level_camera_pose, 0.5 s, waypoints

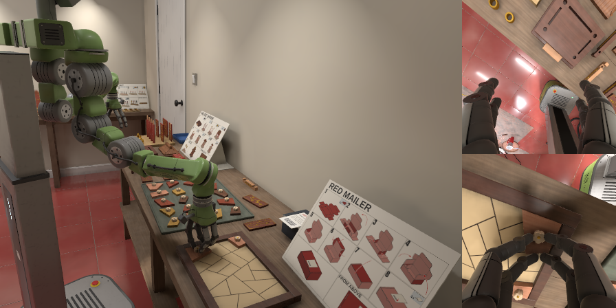R -69 601 898, 0 100 0, -74 0 67, 16, tips 18 -16 146, 18 16 146, -18 9 144, -18 -9 144. L -672 433 1842, 0 100 0, 90 0 -43, 126, tips 18 74 147, 18 -74 147, -18 -74 147, -18 74 147. Base. Camera 640, 1 30 95, 100 -4 0
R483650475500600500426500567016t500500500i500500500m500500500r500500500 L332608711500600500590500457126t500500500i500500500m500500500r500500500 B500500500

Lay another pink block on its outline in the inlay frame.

R482651475500600500426500568001t500504499i500493497
